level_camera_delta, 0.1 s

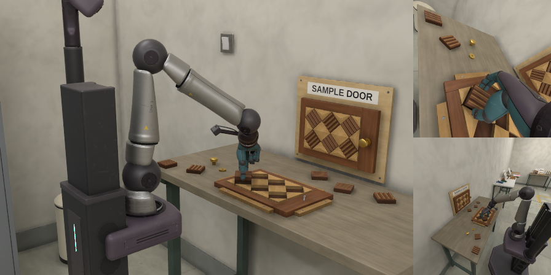R 123 523 1505, 0 100 1, 11 -1 99, 51, tips 15 13 124, 24 79 125, 7 79 125, -10 43 56, -22 42 51. Base. Camera 1377, 0 26 97, 100 0 0

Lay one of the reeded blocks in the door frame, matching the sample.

R498508501500501499485t500512499i500495500m500494499r500500500l501499500
